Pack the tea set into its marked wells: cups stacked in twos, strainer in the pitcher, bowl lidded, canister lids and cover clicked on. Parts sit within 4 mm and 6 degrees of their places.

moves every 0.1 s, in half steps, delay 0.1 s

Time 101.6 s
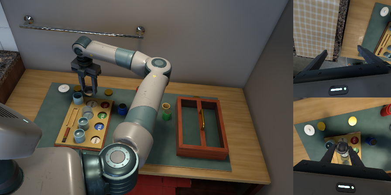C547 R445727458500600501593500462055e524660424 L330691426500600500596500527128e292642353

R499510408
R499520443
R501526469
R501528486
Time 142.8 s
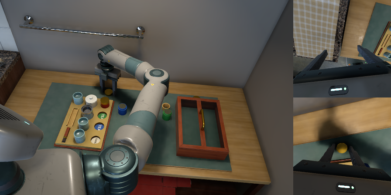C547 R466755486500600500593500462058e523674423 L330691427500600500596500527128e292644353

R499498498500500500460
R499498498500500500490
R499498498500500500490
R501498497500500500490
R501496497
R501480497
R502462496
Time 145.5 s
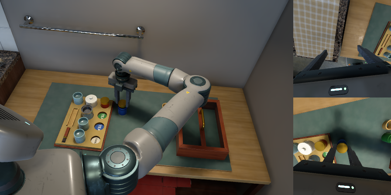C547 R487740453500600500593500462045e558665406 L330691426500600500596500527128e292644353

hold
R499506498
R499514498
R499522498
R499522498
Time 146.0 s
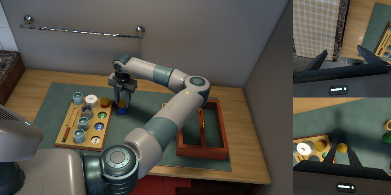C547 R487741453500600500593500462045e558665406 L330691426500600500596500527128e292644353

R499520498
R499516498
hold
hold
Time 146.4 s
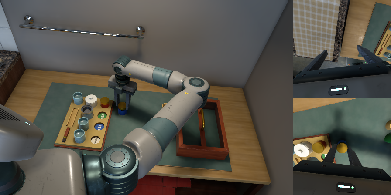C547 R487745453500600500593500462045e558667406 L330691426500600500596500527128e292644353

hold
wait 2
R501500497500500500510
hold
hold
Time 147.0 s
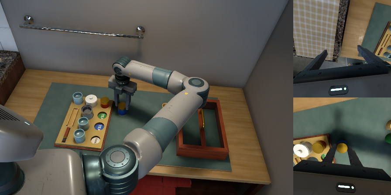C547 R487745453500600500593500462055e558667406 L330691426500600500596500527128e292644353

R499498498
R499490498
R499476498
R499468498
R501468497
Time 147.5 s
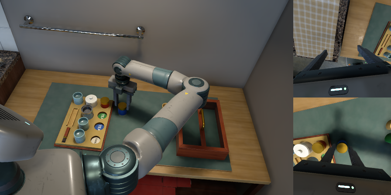C547 R487744453500600500593500462055e558667406 L330691426500600500596500527128e292644353

R501478497500500500465
R501490497
R499504498
R499518498
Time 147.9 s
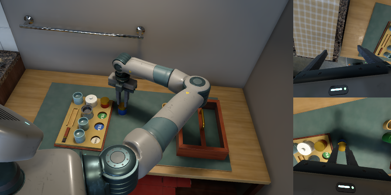C547 R487741453500600500593500462019e558665406 L330691426500600500596500527128e292644353

R499528498
R501534497
R501534497
hold
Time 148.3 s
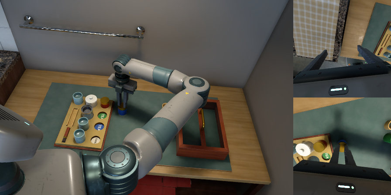C547 R487743453500600500593500462020e558666406 L330691426500600500596500527128e292644353

hold
R501532497
hold
hold
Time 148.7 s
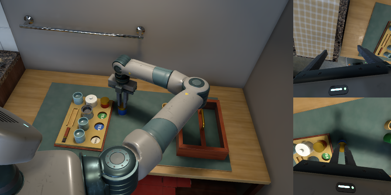C547 R487743453500600500593500462020e558667406 L330691426500600500596500527128e292644353

R501514497
R501500497
R501492497
R501488497501500502538
R501486497
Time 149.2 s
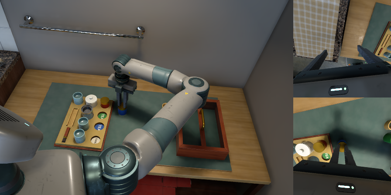C547 R487743453501600499593499462020e558667407 L330691427500600500596500527128e292644353

hold
R500496496500500500500
R501510497
R499520498e493506504
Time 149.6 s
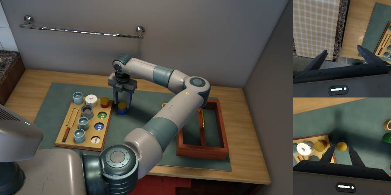C547 R487741453500600500593500462058e558666406 L330691426500600500596500527128e292644353

R499524498e495508503
R499518498e493506504
R501510497500500500460e497504502
R501502497500500500460e494498506
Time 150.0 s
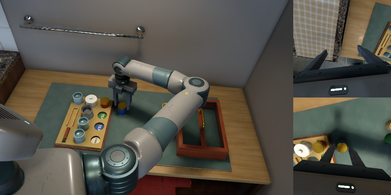C547 R487745453500600500593500462058e558667406 L330691427500600500596500527128e292644353

R501500497500500500460e494498506
R501500497502500499490e497504502
R501500497500500500490e497502502
R501500497500500500490
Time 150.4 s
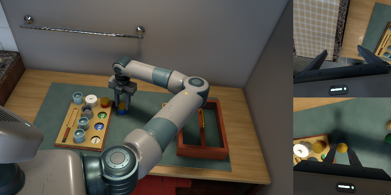C547 R487745453500600500593500462045e558667406 L330691426500600500596500527128e292644353

R501496497
R499482498
R498464497
R486446485500502500500
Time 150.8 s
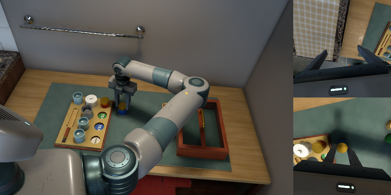C547 R487745453500600500593500462045e558667406 L330691426500600500596500527128e292644353

R472438468500504500500
R451440445500506500500
R434448428500508500500
R420462412500512500500
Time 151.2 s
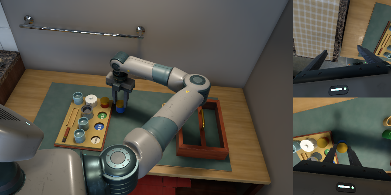C547 R484736449500600500592500461045e558663407 L331691426500600500596500527128e292644353

R415474404500512500500
R415486404500512500500
R421496410500512500500e448502533
R435504425498510501500e450504530
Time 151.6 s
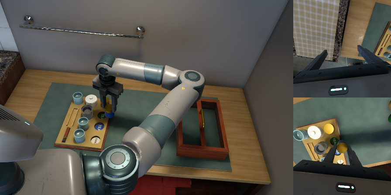C547 R471732435500600501589500455045e552662411 L330691426500600500596500527128e292644353

R450510443e462508522
R471516466498504501500e478512513
R487520482e488510507
R498522492
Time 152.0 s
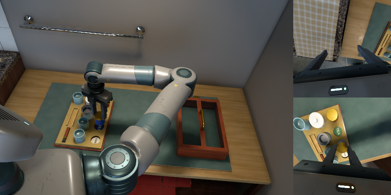C547 R461733425500600500587500451045e546663415 L330691426500600500596500527128e292644353

R500522496
R499518498
R499514498
hold
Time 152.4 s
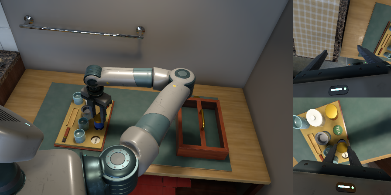C547 R461737424500600500587500451045e545665415 L330691426500600500596500527128e292644353

hold
R501500497
hold
hold
hold
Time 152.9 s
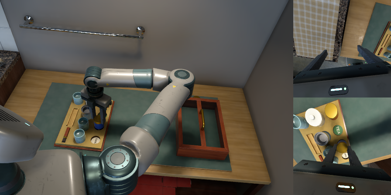C547 R461738424500600500587500451045e545665415 L330691426500600500596500527128e292644353

R500502500
R499506498
R499516498
R501524497
R501526497
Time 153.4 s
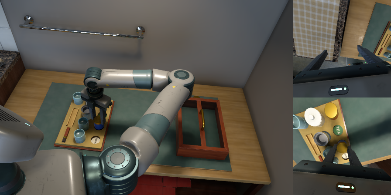C547 R461740424500600500587500451045e545666415 L330691426500600500596500527128e292644353

R501524497
hold
hold
hold
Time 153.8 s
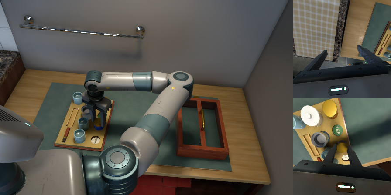C547 R461743424500600500587500451045e545668415 L330691426500600500596500527128e292644353

hold
hold
R501502497500500500510
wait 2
R500498500
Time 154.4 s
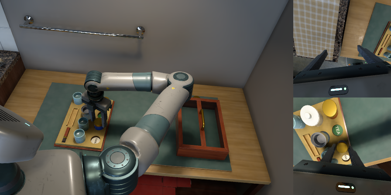C547 R461744424500600500587500451055e545669415 L330691426500600500596500527128e292644353

R500488500
R500474500
R511460503
R532454511502502499500
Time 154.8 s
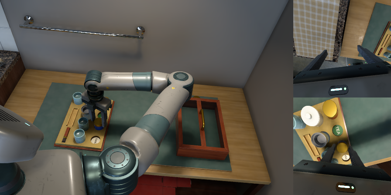C547 R461742424500600500587500451055e545668415 L330691426500600500596500527128e292644353

R564452525503502498500
R596454541505504497500
R621458551507504496500
R638462560507504496500e590474433
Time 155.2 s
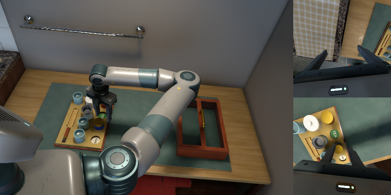C547 R469735428501600501587500450055e552664411 L330691426500600500596500527128e292644353

R649464563509504495500e591476425
R653466565509504495500e583480425
R653468565509504495500e575484427
R653472565509504495500
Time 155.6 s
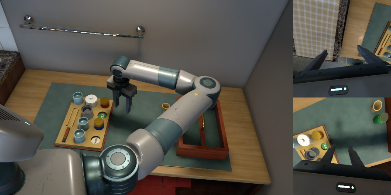C547 R491730438503600505585500448055e567660399 L330691426500600500596500527128e292644353

R653474565508504493500
R653476565508506493500
R653478565508506493503
R653480565509506495500
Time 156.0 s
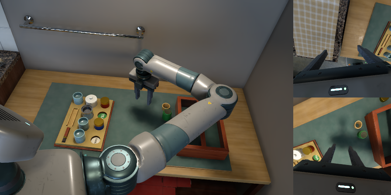C547 R516726449506599509584500446055e577659388 L331691426500600500596500527128e292644353

R653484565510504494500
R653490565510504494500
R653494565509504492500e515496477
R653500565508504493500
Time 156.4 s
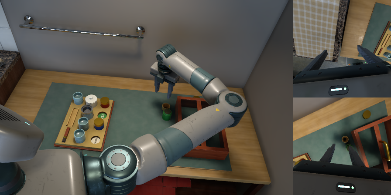C547 R540723460508599513583500444058e582659380 L331691426500600500596500527128e292644353

R652508564508504493500
R652518564509504492500
R649532563509506492500
R641544561509506492500
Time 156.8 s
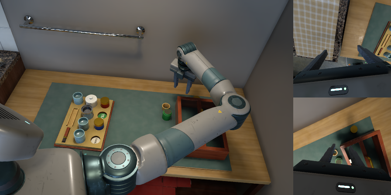C547 R565725470511598516582500442058e584659378 L331691426500600500596500527128e292643353

R620562554
R594580542507502496500
R563590528
R533594513e484524521
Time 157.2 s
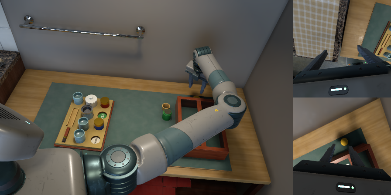C547 R586734479514597519580500440058e582662381 L331691427500600500596500527128e292643353

R511578507
R501552502502500496500
R497526499
hold
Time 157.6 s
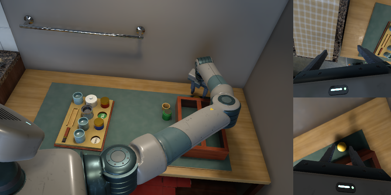C547 R590747481515597520580500440058e580665384 L331691427500600500596500527128e292644353

hold
hold
hold
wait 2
R496496498
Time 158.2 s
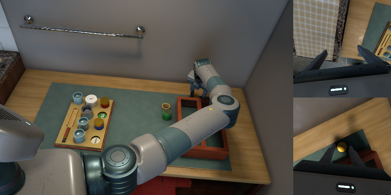C547 R590749481516597521580499440058e580665384 L331691427500600500596500527128e292644353

hold
R496494498
hold
hold
hold
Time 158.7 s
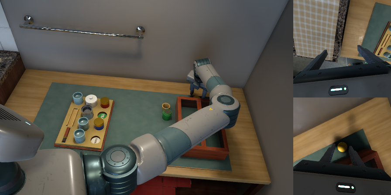C547 R590749481516597521580499440058e580665384 L331691427500600500596500527128e292644353

hold
R501514497
R502530496
R502536496
R501528497
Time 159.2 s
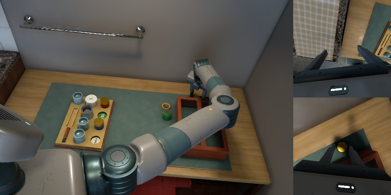C547 R590750481516597521580500440058e580666384 L331691426500600500596500527128e292644353

R499516498
R498506497500500500460
R498500497500500500460
R500498496500500500460
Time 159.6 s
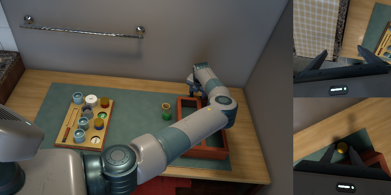C547 R590754481516597521580500440053e579667385 L331691427500600500596500527128e292644353

R501498497500500500490
R501498497500500500490
R501498497500502500490
R498494497
R498474497
R498448497
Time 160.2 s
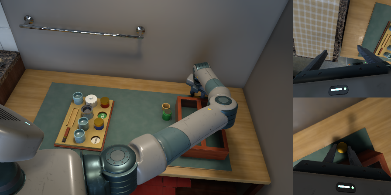C547 R590755481516597520580500440045e579667385 L331691426500600500596500527128e292644353

R499416498
R495396496
R479386484500502500500
R461388470500506500500
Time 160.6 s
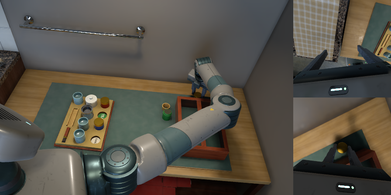C547 R590744481516597520580500439045e581664383 L331691427500600500596500527128e292644353

R435404450500510500500
R413424431500514500500
R393450417500518500500
R383472409498520501500
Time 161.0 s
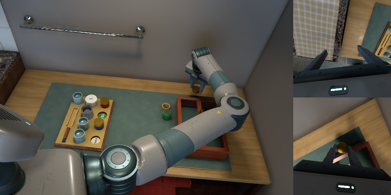C547 R582729475517596520577500436045e584660377 L331691426500600500596500527128e292644353

R377492406498520501500
R376506404498520501500
R379518406498520501500
R390526412498518501500
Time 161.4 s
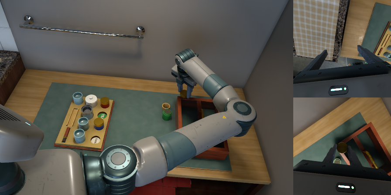C547 R563726461520596519569500428045e587660372 L331691426500600500596500527128e292644353

R408532427498516501500e494502510 Le502504503
R431536446
R457538467499506503500
R478538483
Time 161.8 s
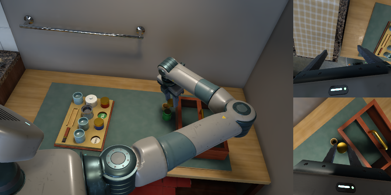C547 R548730449521596517563500422045e587660372 L331691426500600500596500527128e292644353

R492536491
R497530495
R498524497
R498516497
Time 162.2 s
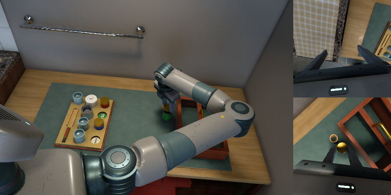C547 R545737447520597516562500421045e587661372 L331691427500600500596500527128e292644353

R499508498
hold
R499500498
hold
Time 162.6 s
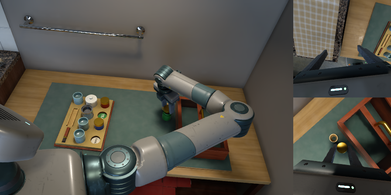C547 R545739447520597516562500421045e587662373 L331691427500600500596500527128e292644353

hold
hold
R501506497
R501512497
R501520497
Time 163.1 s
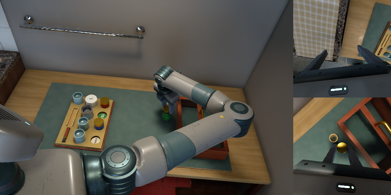C547 R545740447520597516562500421045e587662373 L331691426500600500596500527128e292644353

R501522497
R501520497
R499516498
hold
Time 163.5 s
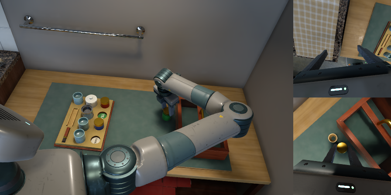C547 R545743447520597516562500421045e587662373 L331691427500600500596500527128e292644353

hold
hold
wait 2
R499500498500500500510
R499500498500500500509
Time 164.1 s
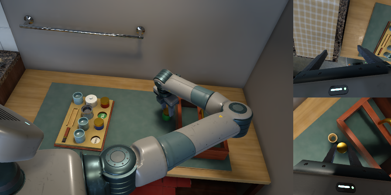C547 R545744447520597516562500421045e587663373 L331691426500600500596500527128e292644353

hold
hold
R499488498
R499474498
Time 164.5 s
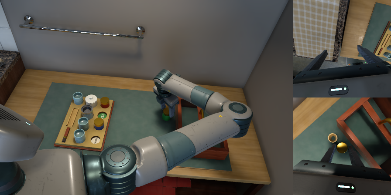C547 R545745447520597516562500421054e587663373 L331691427500600500596500527128e292644353

R502466499
R507468503
R510478506500500500466
R511490507
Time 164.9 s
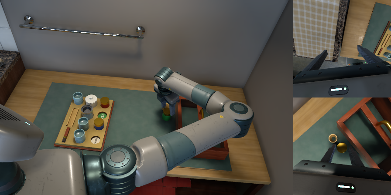C547 R546741448520597516562500421054e587662373 L331691426500600500596500527128e292644353

R509504507
R505518501
R502528499
R499534498
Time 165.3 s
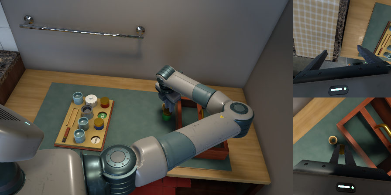C547 R547741449520597516562500421020e587662373 L331691427500600500596500527128e292644353

R499532498
R499532498
hold
hold
